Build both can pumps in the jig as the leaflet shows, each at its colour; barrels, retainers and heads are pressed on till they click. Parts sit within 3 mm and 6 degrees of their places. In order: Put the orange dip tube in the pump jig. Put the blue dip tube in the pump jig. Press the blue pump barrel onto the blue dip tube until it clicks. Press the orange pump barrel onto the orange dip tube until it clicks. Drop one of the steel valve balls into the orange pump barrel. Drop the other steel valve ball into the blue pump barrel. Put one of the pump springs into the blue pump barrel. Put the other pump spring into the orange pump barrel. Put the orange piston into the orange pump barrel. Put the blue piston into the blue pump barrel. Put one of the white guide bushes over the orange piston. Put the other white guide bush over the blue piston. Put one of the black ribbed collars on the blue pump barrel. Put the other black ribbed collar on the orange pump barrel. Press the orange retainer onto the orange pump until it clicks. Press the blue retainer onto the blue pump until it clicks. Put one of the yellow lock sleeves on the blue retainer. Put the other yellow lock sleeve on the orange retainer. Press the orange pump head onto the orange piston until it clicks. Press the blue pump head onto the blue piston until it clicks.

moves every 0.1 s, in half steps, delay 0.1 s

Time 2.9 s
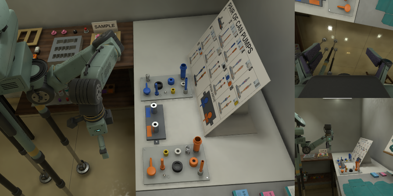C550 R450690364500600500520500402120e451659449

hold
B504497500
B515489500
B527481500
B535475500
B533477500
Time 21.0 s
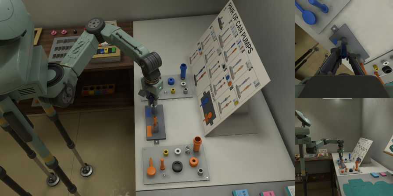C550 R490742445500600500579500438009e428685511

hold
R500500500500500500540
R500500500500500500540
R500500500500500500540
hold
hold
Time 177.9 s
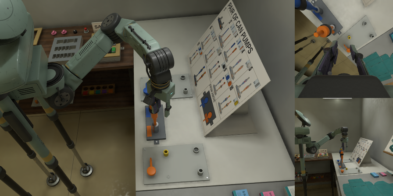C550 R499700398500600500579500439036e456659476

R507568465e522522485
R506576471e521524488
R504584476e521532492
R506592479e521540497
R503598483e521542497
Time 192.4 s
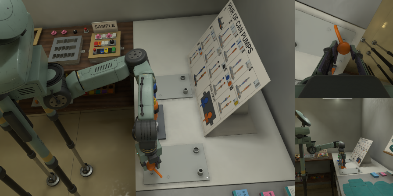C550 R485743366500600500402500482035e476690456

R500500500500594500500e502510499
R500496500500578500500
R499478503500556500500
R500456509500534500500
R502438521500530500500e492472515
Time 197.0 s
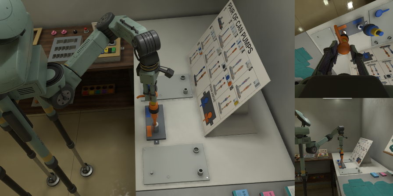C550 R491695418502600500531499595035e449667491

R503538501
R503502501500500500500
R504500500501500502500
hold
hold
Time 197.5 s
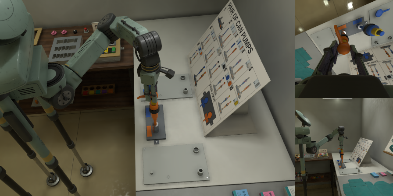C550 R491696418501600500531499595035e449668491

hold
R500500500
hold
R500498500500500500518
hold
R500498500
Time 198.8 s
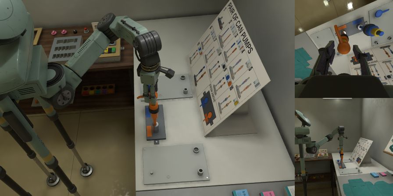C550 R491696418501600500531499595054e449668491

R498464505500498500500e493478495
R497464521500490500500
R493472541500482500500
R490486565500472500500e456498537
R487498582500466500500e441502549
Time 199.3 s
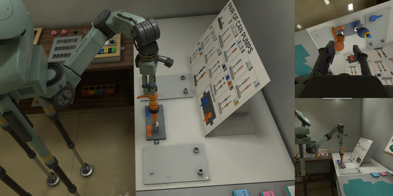C550 R490688425501600500521499598054e445664492

R485504588500464500500e439506548
R486506585500462500500e428492544
R488510580500460500500e421480534
R488512575501462502500e430486530
R488518571501462502500e443502528
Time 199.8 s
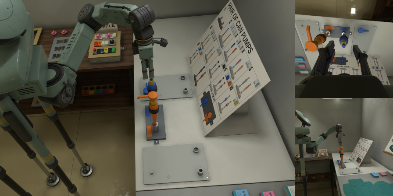C550 R486690448501600500485500599054e427663504

R491524563500464500500e452510526
R491534560500464500500e454514525
R491540555500464500500e457516521
R492548551500464500500e460518519
R493556546500462500500e462520518
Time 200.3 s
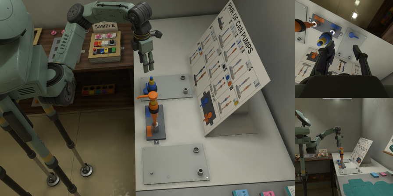C550 R483698464500600500452500588054e413666511

R493562539500462500500e468522516
R493566532500462500500e471522514
R495572527500462500500e475522512
R498576523500462500500e479522512
R498578519500462500500e483524511
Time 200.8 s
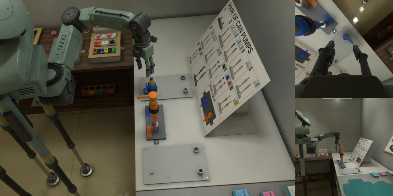C550 R482717474500600500424500565054e404672515

R496582515500462500500e486526512
R497590512500462500500e489530510
R499592507500464500500e494532510
R499580503500472500500e498530510
R499558503502482499500e496522506
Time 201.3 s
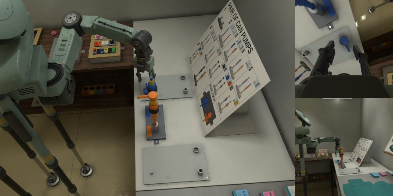C550 R481740477499600500407500536054e401679518

R500530500
R500510500
hold
hold
R500518500
R500538500
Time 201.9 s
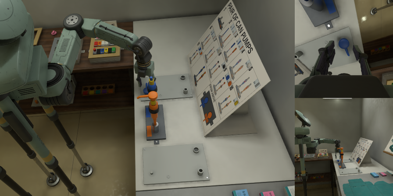C550 R481746477500600500405500531054e401683519

R500542500
R500536500
R500520500
hold
hold
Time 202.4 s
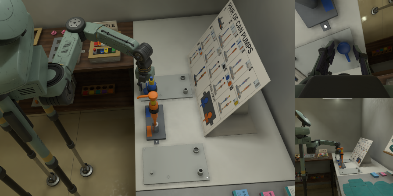C550 R481755477500600500405500531054e402688519

hold
R500500500500500500466
hold
hold
hold
hold
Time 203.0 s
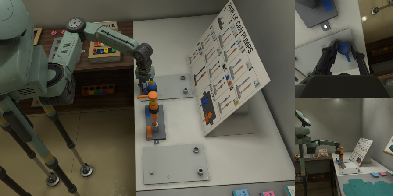C550 R481755477500600500405500531039e402688519

hold
hold
hold
hold
hold
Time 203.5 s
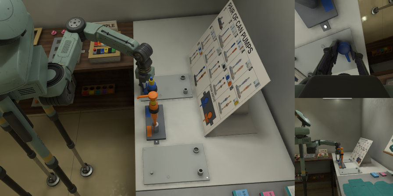C550 R481755477500600500405500531036e402688519

R500486500500498500500e497486499
R500464500500496500500e495476498
R500444500500488500500e494468496
R500432500500474500500e495462494
R503426496498464501500e496456491
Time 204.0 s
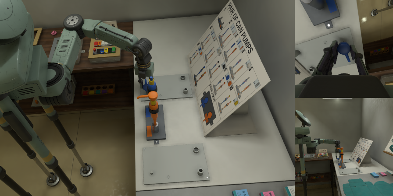C550 R481744477500600500402500520035e401681518

R501430493498462501500
R502434490500462500500
R504440489500464500500
R505442487500464500500
R504446485500464500500e511478490
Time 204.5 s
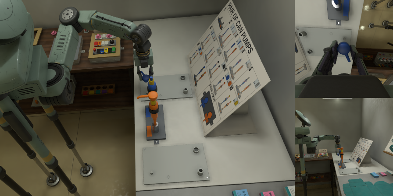C550 R482727475501600500401501488035e401672516

R504446485500464500500e514486493
R505448482498464501500
R506450479499464503500
R507452479501462502500e521480488
R507452474500462500500e522490491
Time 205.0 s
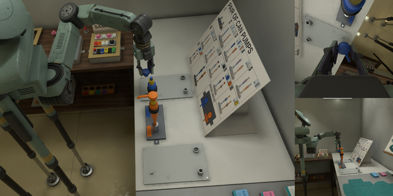C550 R483713470500600500411500455035e404665513

R506452472500464500500
R508452471500464500500e521474483
R509454469500464500500e528488489
R510456466500462500500e528482484
R508456463500464500500e531484482
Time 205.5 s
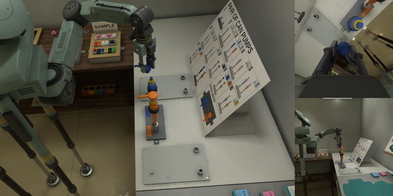C550 R485700462500600500432500427035e410661509

R510454457500464500500e533484481
R512452456500462500500e532476475
R513460454500464500500e537482475
R511474454500472500500e536490478
R509496464500480500500
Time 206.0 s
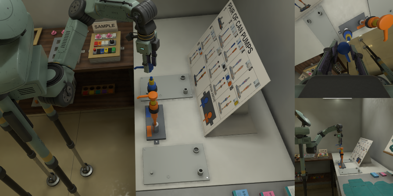C550 R488688450500600500461500408035e419655503

R506518477500486500500e516506497
R504524489497492499500e514520506
R501514497e506514508
Re502504504
hold
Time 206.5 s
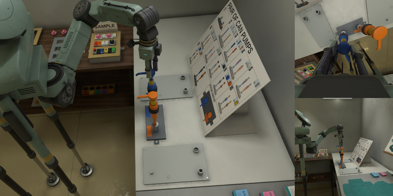C550 R489691445500600499469499405035e424657502

hold
hold
R501502502
R501504502
R501508502
R500512500
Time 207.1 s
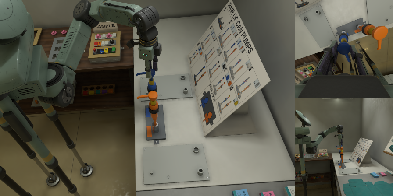C550 R490692446500600499469500405035e424657502

R500512500
R500512500
R500512500
R500514500
R503516501
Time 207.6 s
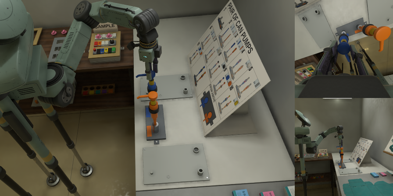C550 R489694446500600499469500405035e424658503

R503516501
R500520500
R501522502
R501526502501500502500
R503524501
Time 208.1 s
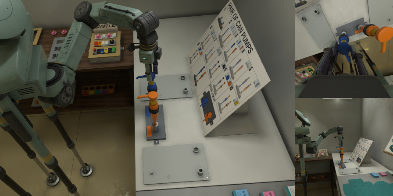C550 R490696446501600499469500405035e424659504

R500528500
R501532502
R503536501
R503500501
hold
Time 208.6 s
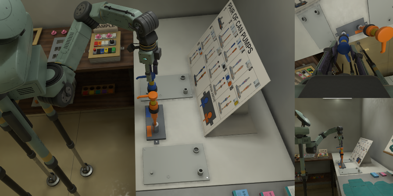C550 R489696445501600500469500405035e425660504

hold
hold
hold
hold
hold
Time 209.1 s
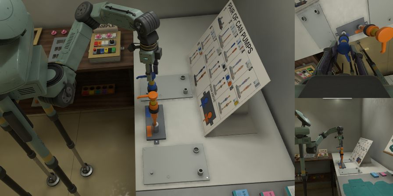C550 R490696446500600500469500405035e425660503

R500498500500500500524
hold
R500498500
hold
hold
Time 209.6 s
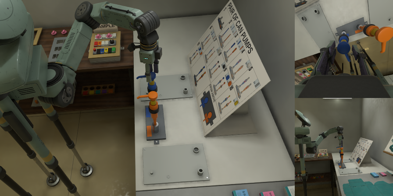C550 R490696446500600500469500405052e425660503

hold
hold
hold
R500490500
R500470500
R500458509
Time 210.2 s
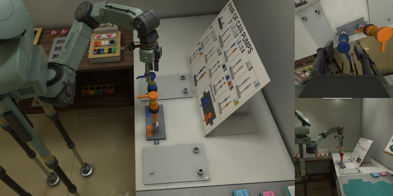C550 R490694446500600500469500405060e425659503

R499458525e488484497
R499466547e477490507
R499478570e470504517
R497490586e467516523
R497500589e468520525
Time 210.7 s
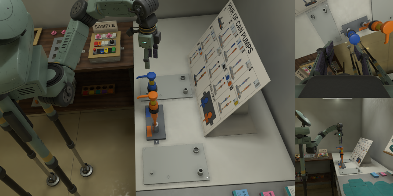C550 R489685458500600499469499405060e421657504

R497510580e471522523
R498520555
R499520530
hold
hold
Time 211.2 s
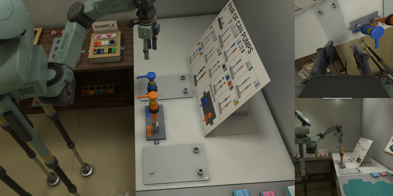C550 R489688473500600499469499405060e414663509

hold
R500500500
hold
hold
hold
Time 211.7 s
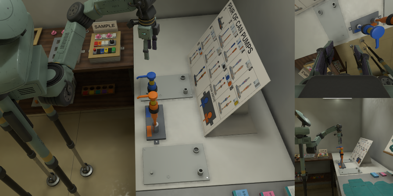C550 R489688473500600500469500405060e414663509

hold
hold
hold
hold
hold
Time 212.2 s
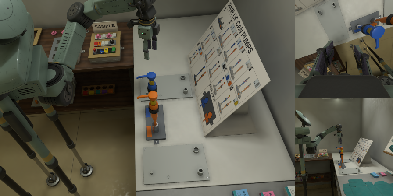C550 R489688473500600500469500405060e414663509

done
